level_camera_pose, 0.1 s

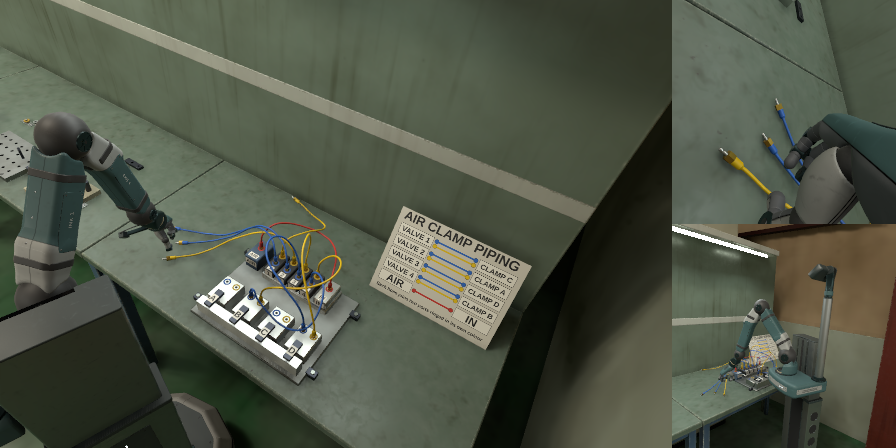R -444 1059 949, 28 96 -11, -16 16 97, 18, tips 16 23 106, 17 68 108, 6 43 74. Base. Camera 1156, 6 70 72, 100 -9 0
R389765487528596489484516597018t500500500i500500500m500500500 B500500500

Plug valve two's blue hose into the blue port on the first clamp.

R389765488518597482495519598015t500503499i500498499m500501500
